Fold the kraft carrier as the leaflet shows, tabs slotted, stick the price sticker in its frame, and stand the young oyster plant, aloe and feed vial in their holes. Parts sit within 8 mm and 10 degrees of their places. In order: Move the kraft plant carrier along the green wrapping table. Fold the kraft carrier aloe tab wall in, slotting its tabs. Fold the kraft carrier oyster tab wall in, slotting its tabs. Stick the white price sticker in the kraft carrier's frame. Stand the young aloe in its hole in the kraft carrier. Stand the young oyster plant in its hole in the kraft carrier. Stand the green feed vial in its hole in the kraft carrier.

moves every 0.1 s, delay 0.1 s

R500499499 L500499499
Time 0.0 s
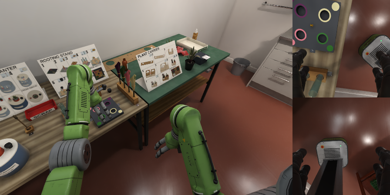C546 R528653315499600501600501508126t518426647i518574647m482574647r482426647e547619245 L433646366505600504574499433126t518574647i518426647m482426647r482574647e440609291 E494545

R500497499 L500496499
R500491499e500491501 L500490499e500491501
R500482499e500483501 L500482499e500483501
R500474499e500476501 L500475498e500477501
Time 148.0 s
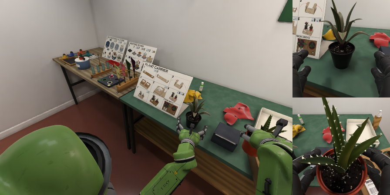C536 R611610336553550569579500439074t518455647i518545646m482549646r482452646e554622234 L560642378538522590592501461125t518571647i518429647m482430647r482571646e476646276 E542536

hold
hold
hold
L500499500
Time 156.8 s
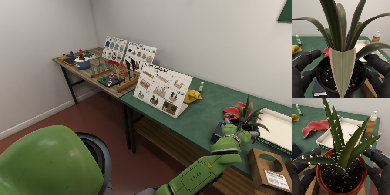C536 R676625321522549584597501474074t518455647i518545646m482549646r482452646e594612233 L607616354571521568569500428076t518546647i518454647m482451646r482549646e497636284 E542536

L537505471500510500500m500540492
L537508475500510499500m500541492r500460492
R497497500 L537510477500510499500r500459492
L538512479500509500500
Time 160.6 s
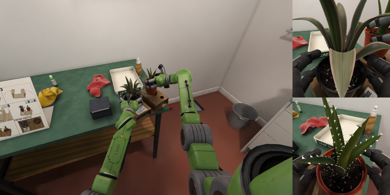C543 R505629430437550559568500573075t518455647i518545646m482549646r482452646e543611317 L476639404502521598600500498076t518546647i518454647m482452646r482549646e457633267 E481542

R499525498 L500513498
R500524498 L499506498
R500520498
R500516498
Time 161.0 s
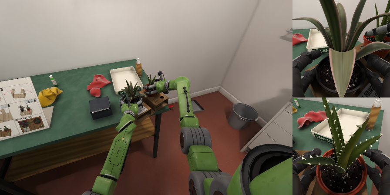C543 R505640430436550559568500573074t518455647i518545646m482549646r482452646e543615316 L476644404502520598600500498076t518546647i518454647m482452646r482549646e457635267 E481542

R500512498
R499506498
hold
hold
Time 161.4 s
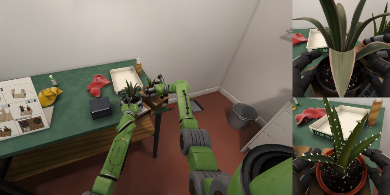C543 R505644430436549559568500573074t518455647i518545646m482549646r482452646e543617315 L476644404502521598600500498076t518546647i518454647m482452646r482549646e457635267 E481542

R500500499
hold
hold
L498500498
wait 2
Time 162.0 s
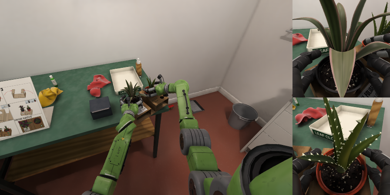C543 R505644430437550559568500573074t518455647i518545646m482548646r482451646e542616316 L476644404502520598600500498076t518546647i518454647m482452646r482549646e457635267 E481542

hold
Rt500493500i500507500m500463494r500537494 Lt500507500i500493500m500535495r500464495
Rt500488500i500512500m500469498r500531498 Lt500513500i500487500m500529498r500469498
Rt500485500i500515500m500474500r500526500 Lt500514500i500486500m500525501r500474501
Rt500490500m500476501r500524501 Lm500523501r500475501
Rm500479501r500522501 Lm500520501r500477501
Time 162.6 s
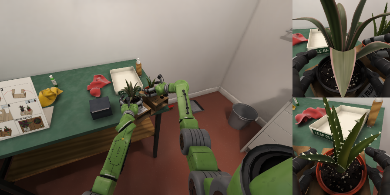C543 R505644430437550559568500573096t519444647i518556647m482548647r482451647e542616316 L476644404502520598600500498098t518557647i518444647m482452647r482550647e457635267 E481542

Rm500481501r500520501 Li500498500m500518501r500479501
Rm500484501r500518501 Lm500516501r500482501
Rm500486501r500516500 Lm500514500r500484500
Rm500489500r500514500 Lm500512500r500487500
Rm500491500r500512500 Lm500509500r500489500
Rm500493500r500510500 Lm500507500r500491500
Rm500495500r500507500 Lm500505499r500493499
Rm500498500r500505499 Lm500503499r500495499
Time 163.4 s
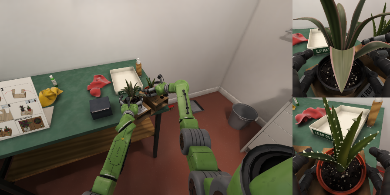C543 R505644431437550559568500573106t519439647i518561647m482549649r482450649e542616316 L476644404502521598600500498106t518561647i518439647m482450649r482550649e457635268 E481542

Rm500500499r500503499 Lm500500499r500497499
Rm500502499r500502499 Lm500498499r500499500
Rm500504499r500500499 Lm500497499r500501500
Rm500505499r500498500 Lm500495499r500503500
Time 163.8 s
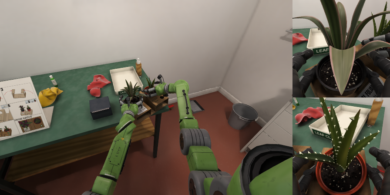C543 R505644430437550559568500573106t519439647i518561647m482551648r482449648e542616316 L476644404502521598600500498106t518561647i518439647m482449648r482551648e457635267 E481542

Rm500508499r500496500 L500498499m500492499r500504499
Rm500507499r500494500 Lm500492499r500506499
Rm500506499r500493499 Lr500507499
Rr500494499 Lr500506499
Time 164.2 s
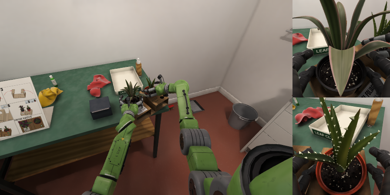C543 R505644430437550559568500573106t519439647i518561647m482559647r482444648e543616316 L476644404502521598600500498106t518561647i518439647m482441647r482556647e457635267 E481542

hold
hold
hold
R503497495r500499500 L499498494
R510494488 L499496484
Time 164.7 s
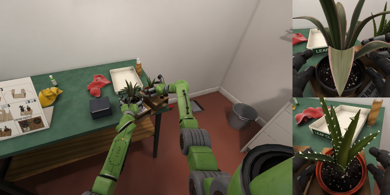C543 R505644430437550559568500573106t519439647i518561647m482561646r482440647e543616316 L476644404502521598600500498106t518561647i518439647m482439646r482560646e457635267 E481542

R517491482 L499494476
R521489477 L499493471
R523485475 L499492468
R525481475 L498492464
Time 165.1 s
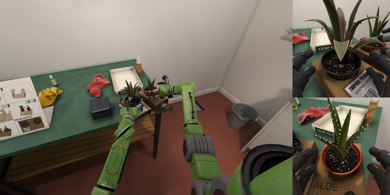C543 R513641423437550560569500573106t519439647i518561647m482561646r482439647e545619310 L476642394502521598600500498106t518561647i518439647m482439646r482561646e456638260 E481542

R520471480 L493491463499500500500
R511459488 L484489464497501500500
R503450495 L472486472494501501500
R500447499 L461485482491502501500
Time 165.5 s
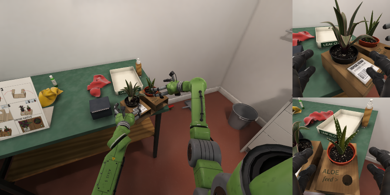C543 R519628417437549560569500573106t519439647i518561647m482561646r482439647e548618305 L472638380503524597600500497106t518561647i518439647m482439646r482561646e453641247 E481542

R499448500e502480515 L455484489490503501500
R499448499e502478514 L453484491489503501500e489493507
R499453499e501487508 L453483491489503501500e489491511
R500461498e501479510 L453483491489503501500e493495508
